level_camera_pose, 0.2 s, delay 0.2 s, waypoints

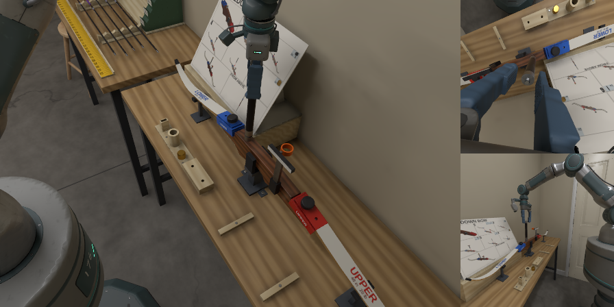R 71 512 672, 0 100 0, 6 0 100, 36. Base. Camera 843, 2 76 66, 100 -3 0
R518628418500600500506500600036 B500500500

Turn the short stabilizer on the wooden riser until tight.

R514628416500600500421500561036 B501500500
